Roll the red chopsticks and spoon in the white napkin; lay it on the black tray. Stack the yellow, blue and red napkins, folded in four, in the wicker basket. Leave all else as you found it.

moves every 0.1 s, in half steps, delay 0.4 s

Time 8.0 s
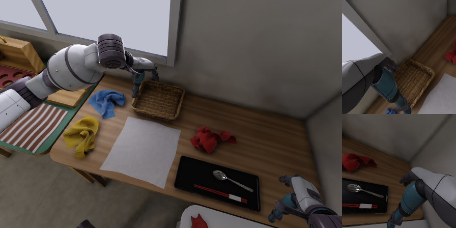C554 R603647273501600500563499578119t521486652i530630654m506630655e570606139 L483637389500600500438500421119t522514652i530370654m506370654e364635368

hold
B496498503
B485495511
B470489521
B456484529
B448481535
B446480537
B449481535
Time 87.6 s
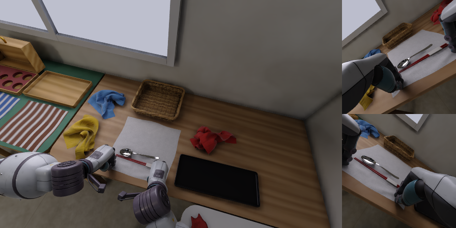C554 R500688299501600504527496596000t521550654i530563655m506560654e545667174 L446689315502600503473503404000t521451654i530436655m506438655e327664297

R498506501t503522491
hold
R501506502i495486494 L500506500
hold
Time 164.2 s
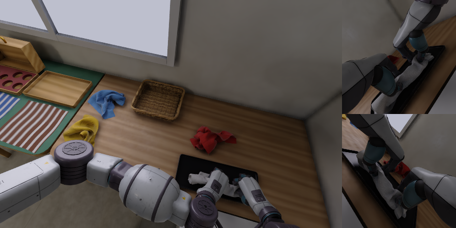C554 R586684289508595531488470595000t521549653i530568655m505565654e578593145 L557685295509595530440529425000t522451651i529431654m506433653e429644302

Ri500492497
Rt501508498m500497499
R501502502494500501500t501509497i499491496 L501500502494500501500e501488506
R501500506484500505500t502510497 L503500505486500504500e504472518
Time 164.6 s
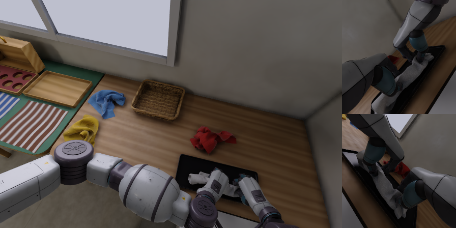C554 R586684289508595531488470595000t521549653i530568655m506565654e578593145 L557684295509595530440529425000t522451651i529431654m506433653e429644302

R504498510478500506500 L504498510480500505500e504458526
R505498511475500506500 L503500512476500507500e505456527
R503498512475500506500i500490497 L503498512476502507500e502464522
R503498512475500506500 L502500508476502507500e499484510
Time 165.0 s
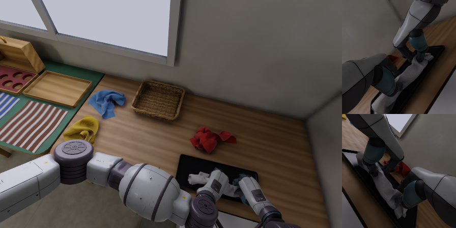C554 R586684288508596528488473596000t521549653i530568655m506565654e578593146 L557685295508596527440526425000t522451651i529431654m506433653e429643303

R503496512477500505500 L504498510476500507500e498494504
R504496510477500505500 L504500510475500506500
R502498508475500506500 L504500510475500506500e500490507
R505498511475500506500m500497499 L502500511478500506500e504472514
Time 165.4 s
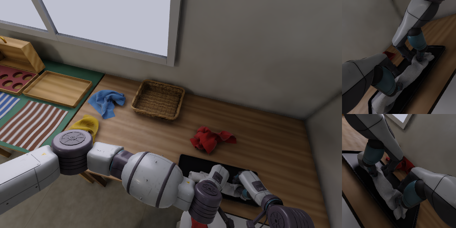C554 R587684290503599511489489599000t521549653i530568655m506564654e579593153 L558685297503599511438511422000t522451651i529431654m506433653e430635308

R505498511476500507500 L502500511478500506500e506470513
R502500511476500507500 L502500511476500507500e504476510
R502498508483500503500 L502500508482500504500e504482507
R500498504491500501500 Le500490504
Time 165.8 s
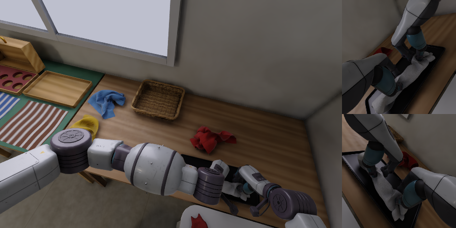C554 R587683291498600494489506599000t521549653i530567655m506564654e580592162 L558685298499600494439494421000t522451651i529431654m506433653e430634308

hold
hold
hold
Rt501509497i499492497m500499499 Lt500497500i500503499m500499501
